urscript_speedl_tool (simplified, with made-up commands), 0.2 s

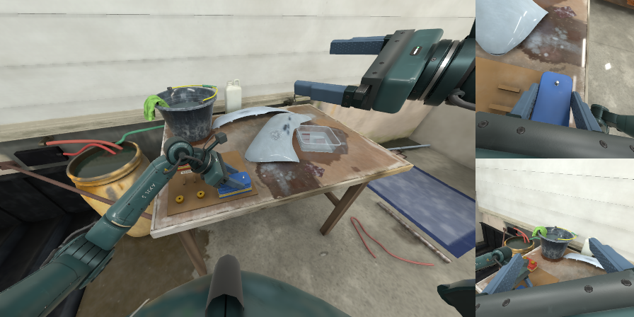R 140 52 302, -70 7 71, 63 -39 67, 110. L -2 381 354, 69 70 21, 29 0 -96, 54. Base. Camera 435, 0 64 77, 100 0 0

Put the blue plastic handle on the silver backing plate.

right: speedl(in_tool([0.000, 0.000, 0.000, 0.00, 0.00, 0.00]), a=5)
right: rq_move(0)
left: speedl(in_tool([0.000, 0.000, 0.000, 0.00, 0.00, 0.00]), a=5)
left: rq_move(106)
set_base([0.000, 0.000, 0.00])
